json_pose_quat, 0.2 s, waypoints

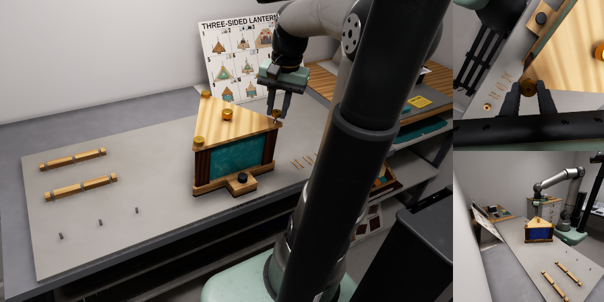R 350 -115 207, 0 0 -100, 77 64 0, 24. Base. Camera -210 366 660, 66 -40 -63, -48 -88 6
{"arm": {"position": [0.350, -0.115, 0.207], "rotation": [0.001, 0.422, 0.906, 0.001], "gripper": 0.024}, "base": [0.000, 0.000, 0.000]}

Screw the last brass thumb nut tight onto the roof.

{"arm": {"position": [0.352, -0.115, 0.202], "rotation": [0.001, 0.423, 0.906, 0.001], "gripper": 0.014}}
